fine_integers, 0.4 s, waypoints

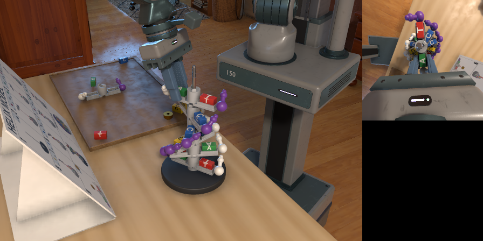R 575 81 204, -6 30 -95, 99 17 -1, 22. Camera 1116 575 598, -63 -57 -54, -67 75 -1
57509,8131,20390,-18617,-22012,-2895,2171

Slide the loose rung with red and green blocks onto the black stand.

57514,8137,19895,-18640,-22059,-2932,0
